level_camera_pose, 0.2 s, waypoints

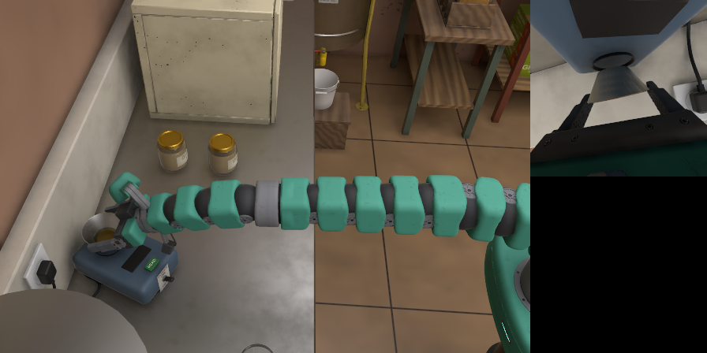R -344 948 741, -87 48 14, -16 0 -99, 95. Camera 1075, 1 72 69, 100 -2 0
R414737435413548514484500401095

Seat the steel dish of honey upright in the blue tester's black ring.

R414740435413548514485500401085
